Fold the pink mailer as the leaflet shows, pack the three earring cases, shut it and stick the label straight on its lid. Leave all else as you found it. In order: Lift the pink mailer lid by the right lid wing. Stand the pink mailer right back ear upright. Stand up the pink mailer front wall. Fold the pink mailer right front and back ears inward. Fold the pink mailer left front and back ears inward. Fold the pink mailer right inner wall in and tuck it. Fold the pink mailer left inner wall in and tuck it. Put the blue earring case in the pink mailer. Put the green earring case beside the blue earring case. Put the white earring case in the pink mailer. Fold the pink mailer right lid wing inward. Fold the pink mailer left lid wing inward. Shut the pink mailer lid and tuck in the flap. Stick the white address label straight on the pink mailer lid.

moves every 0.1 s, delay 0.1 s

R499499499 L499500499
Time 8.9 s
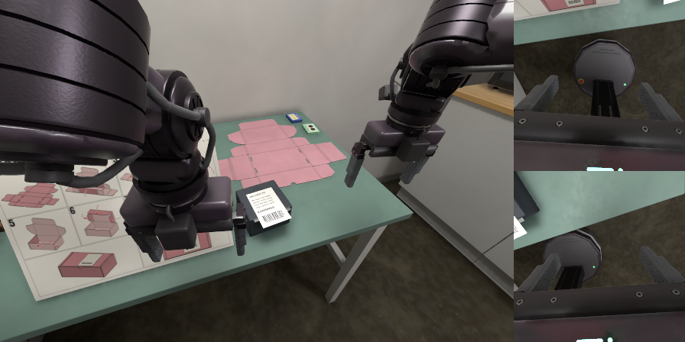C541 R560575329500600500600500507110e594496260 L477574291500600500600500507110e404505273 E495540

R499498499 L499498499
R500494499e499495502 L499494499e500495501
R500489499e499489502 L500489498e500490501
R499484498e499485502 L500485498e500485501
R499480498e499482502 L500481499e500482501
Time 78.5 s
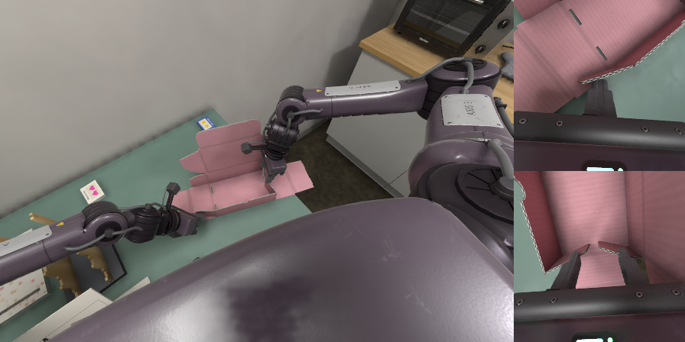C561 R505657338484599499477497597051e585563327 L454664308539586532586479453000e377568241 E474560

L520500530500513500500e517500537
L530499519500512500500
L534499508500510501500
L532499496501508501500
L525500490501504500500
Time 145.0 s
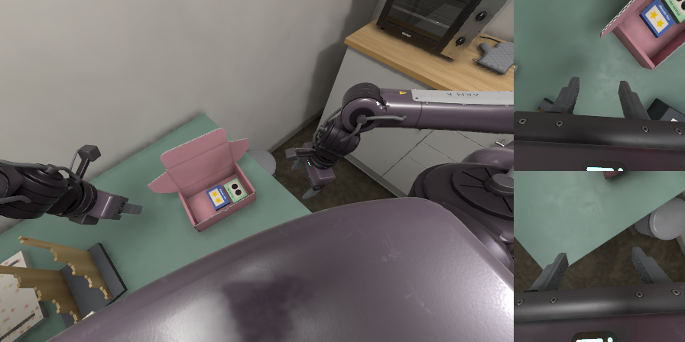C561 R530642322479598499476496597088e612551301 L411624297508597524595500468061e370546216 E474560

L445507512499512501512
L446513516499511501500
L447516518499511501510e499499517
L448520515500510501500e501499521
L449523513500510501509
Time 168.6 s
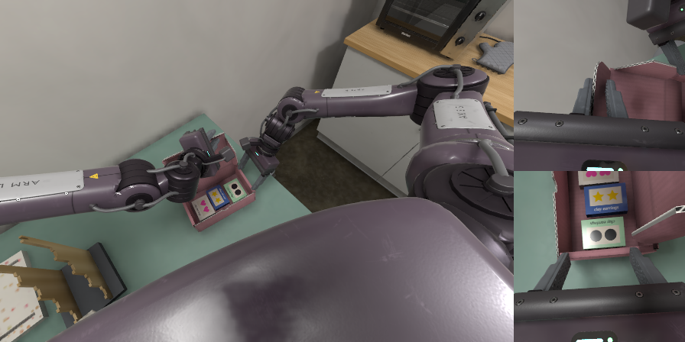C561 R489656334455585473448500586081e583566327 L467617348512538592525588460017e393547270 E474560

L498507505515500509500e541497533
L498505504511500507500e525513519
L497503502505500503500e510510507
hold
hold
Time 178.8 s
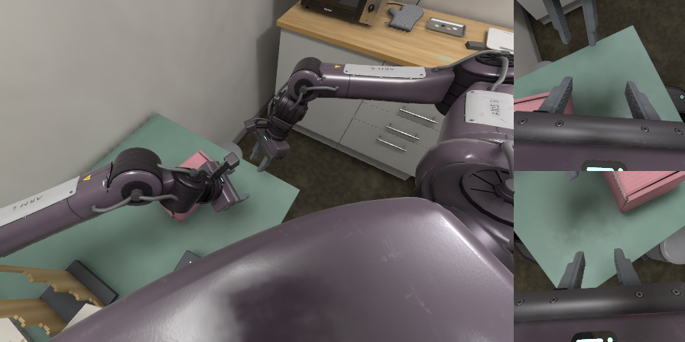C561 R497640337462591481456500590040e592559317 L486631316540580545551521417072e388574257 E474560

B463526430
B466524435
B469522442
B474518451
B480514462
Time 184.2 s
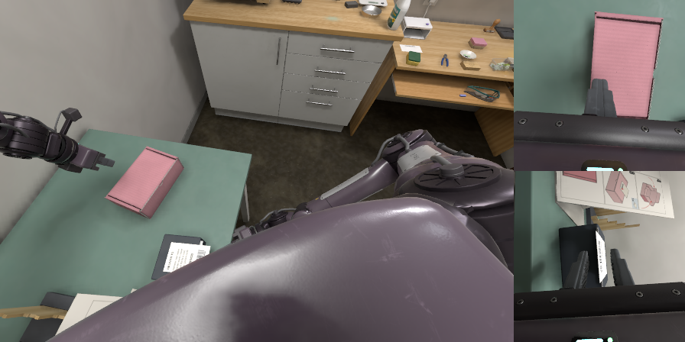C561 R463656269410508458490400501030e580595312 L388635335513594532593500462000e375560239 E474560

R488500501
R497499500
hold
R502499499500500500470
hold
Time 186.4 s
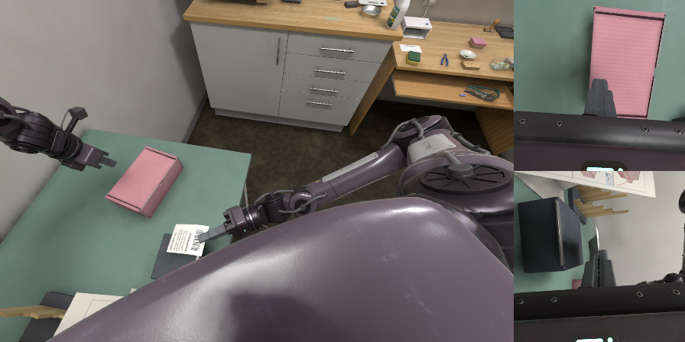C561 R456641285407509465489401502000e581588317 L388636336511596525593500463000e377560245 E474560

R461499544500506500500 L502500498498500502500
R461498544500507499500e469507510 L502501498497500501500
R462499544500507499500 L501502499497500501500
R461499546500507500500 L501502500498500501500
R460499546500507500500 L501501500498499501500
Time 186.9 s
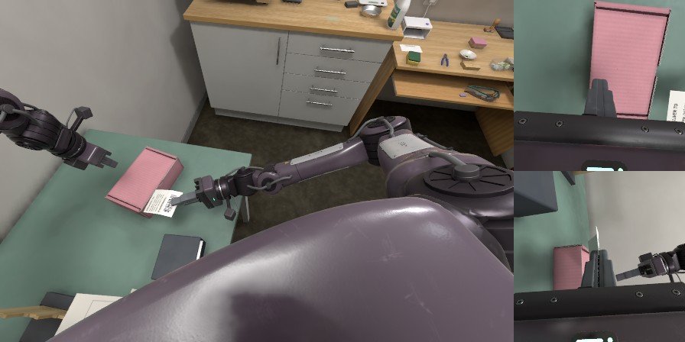C561 R434641310403510476489401504000e564593321 L389637336508597521593500463000e379559248 E474560

R461498544500507499500 L501501499497499501500
R463501541500506499500 L502501499497500501500
R468513529 L502501499498500501500
R476524514 L501501500498500501500
R487525504501501499500 L501501500498500501500
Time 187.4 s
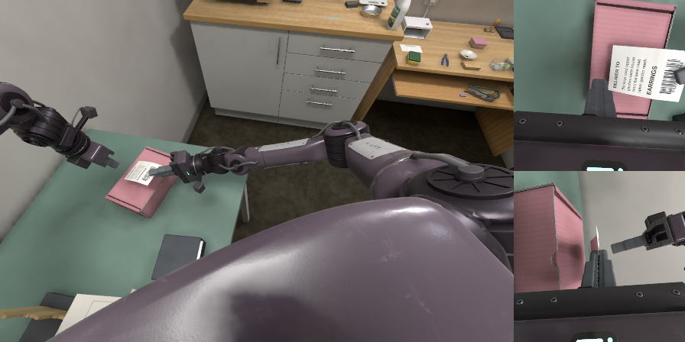C561 R413645331402510485489401505000e544597320 L389639336506598516593500463000e381559252 E474560

R497519500 L502501499498500501500
R502510499 L502500498498500501500
hold
hold
hold
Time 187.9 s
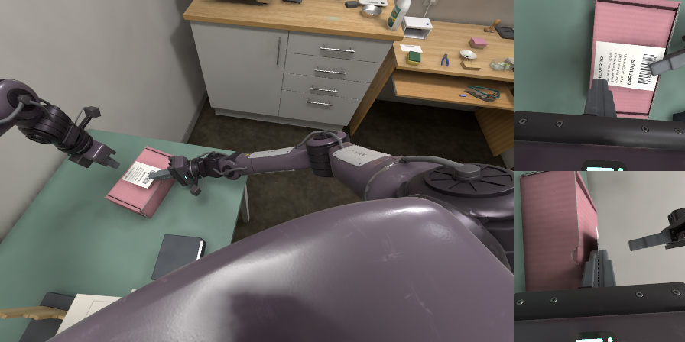C561 R411652332402511486488401504000e540600318 L389639336505599513593500463000e382559254 E474560

L506513507498500501500
L510526513496500502500
L510527513496500502500
L507522510497500502500
L504518504
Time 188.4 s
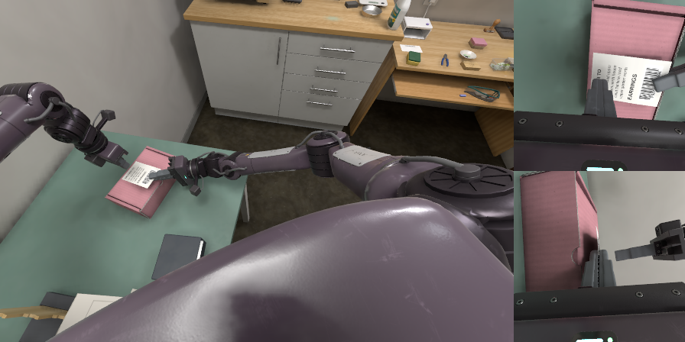C561 R411652332402511486488401504000e540599318 L392649341503600508593500463000e391563264 E474560

L502514500
L501511498500500500500
R500499499500500501514 L501509498
hold
hold
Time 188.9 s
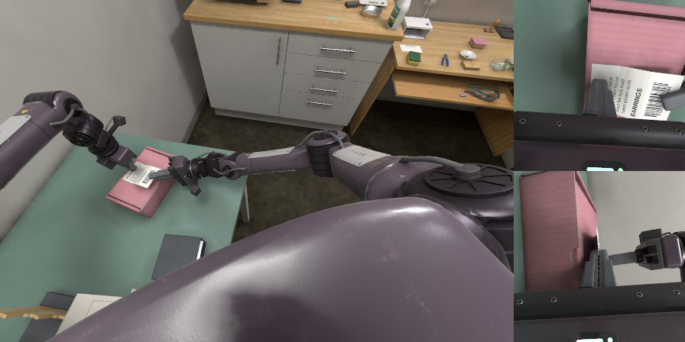C561 R411652332402510486489401504000e540600318 L392655342503600507593500463000e393565267 E474560

hold
hold
hold
R504501499
R517501493
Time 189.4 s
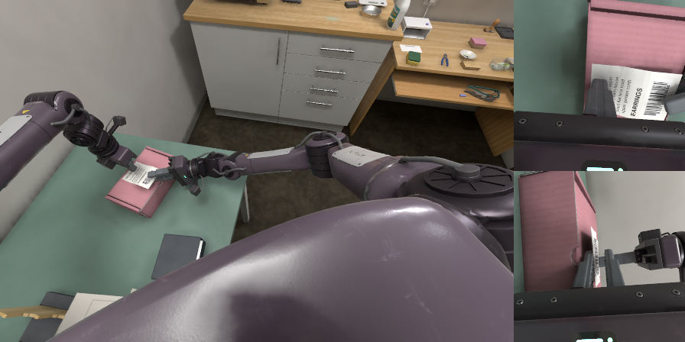C561 R411651332402510486489401504014e540600318 L392655342503600507593500463000e394565267 E474560

R530504488499500498500
R530514489498500495500
R519521493497500492500 L503506498
R506522499496500492500 L512506494
R493515503497500495500 L523507490
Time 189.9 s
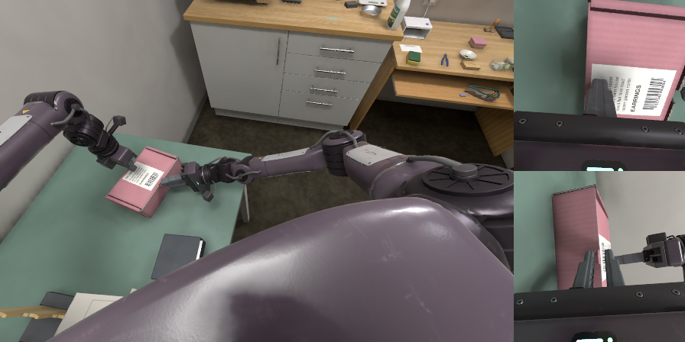C561 R421658328403518486481402508014e548599319 L392655342502600507593501463000e392566266 E474560

R493507502499500497500 L527507487
L531508485
L531508486e498505495
R497500499 L532508486
L532508486
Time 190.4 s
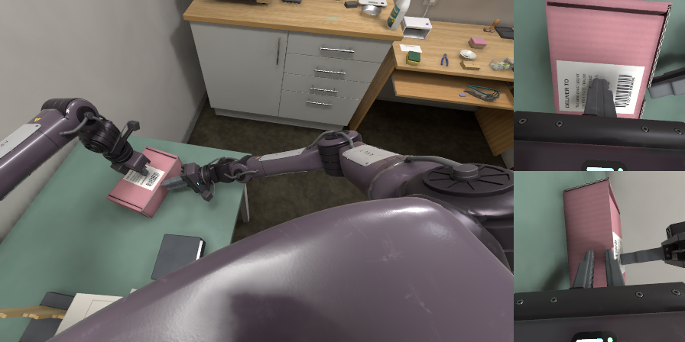C561 R420661329403521485478403509014e547600319 L406656337501600508593502463000e390567262 E474560

L529508487
L521507490
L511507493
hold
hold
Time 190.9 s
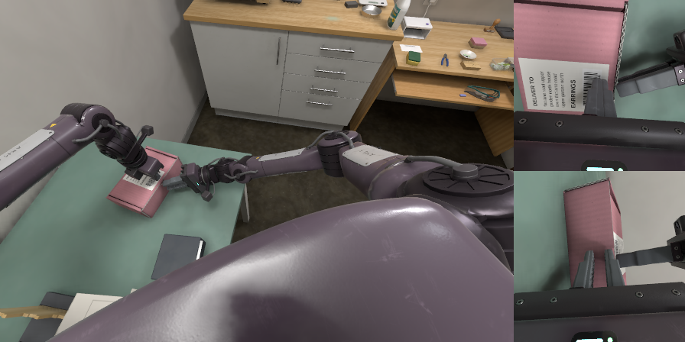C561 R420661329403521485477403509014e547600319 L414656334501600508593502463000e389568261 E474560

L503485491500500497512
R499498499 L500464484502500497530e481478483
R509495495e506495504 L491459474507500497500e470475464
R518492492501500500505 L488467460510500496540
R521489495 L486473455511500495540
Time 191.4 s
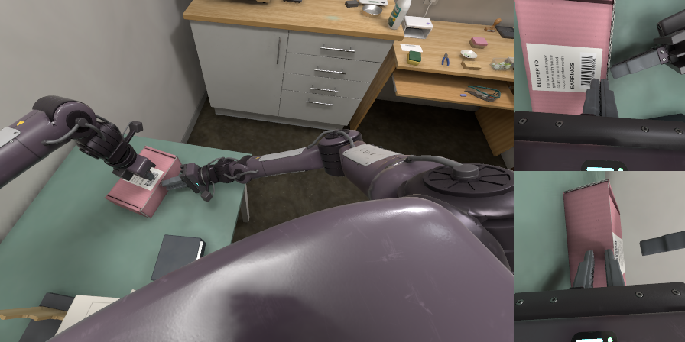C561 R423660327403521485477403510014e551598319 L412643324505599514593501463015e378561244 E474560

R519487501500500500513 L485474455512500495540
R515486509 L485475456512500495540
R512485514500500501517 L486477459511500495529
R511485516 L492486475506500497500
R510486516500499500509 L499495492
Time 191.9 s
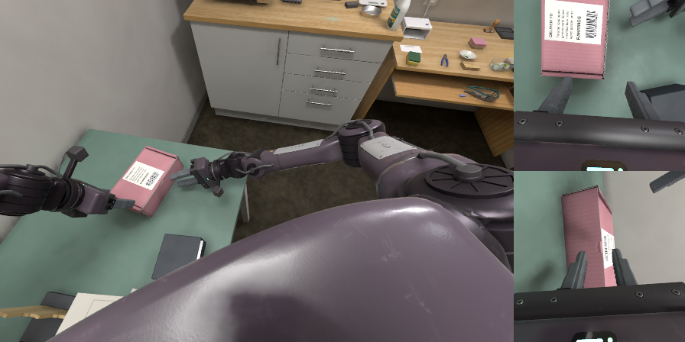C561 R431653332403521486478403509035e560593323 L404630302513593535593501464080e371556208 E474560

R510486519
R510486518500500500508
R510485516
R509484514500500501509
R509484515
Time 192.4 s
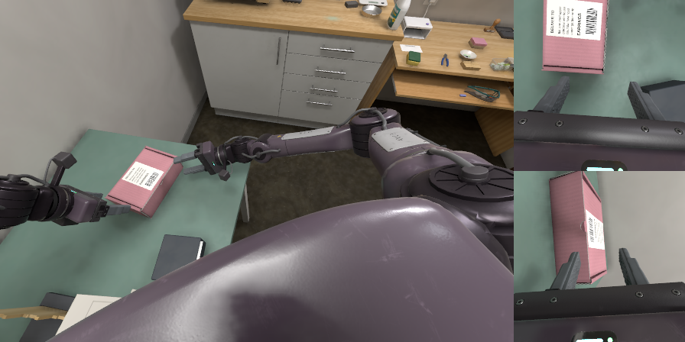C561 R436645341403521485477403509059e564587325 L404630301514593535593500463080e371556207 E474560

R510485516500500500509
R510486517
R509486515
R506491509
hold
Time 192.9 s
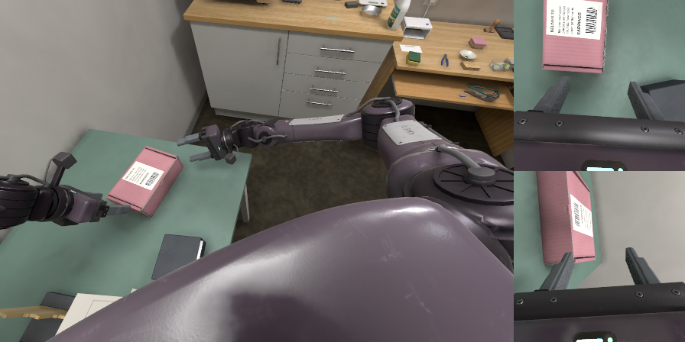C561 R440638350403521486477403509070e568583326 L404630302514593535593500463080e371556207 E474560

hold
hold
hold
hold
hold
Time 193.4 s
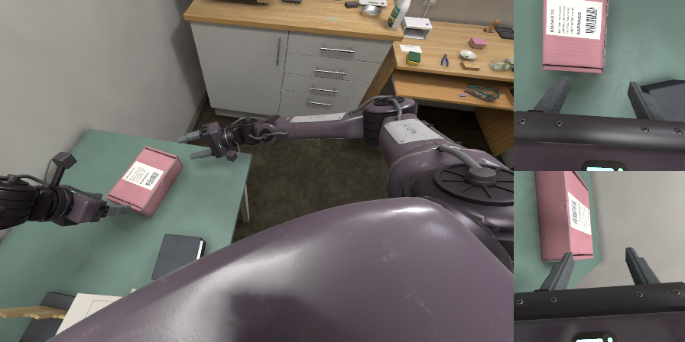C561 R440637350403521485477403509070e568583327 L404630302514593535593500463080e371556207 E474560

hold
hold
hold
hold
hold
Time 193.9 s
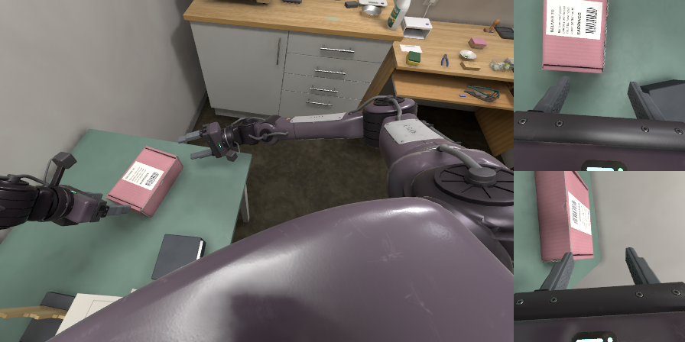C561 R440637350403521485478403509070e568583326 L404630302514593535593500463080e371556207 E474560

done
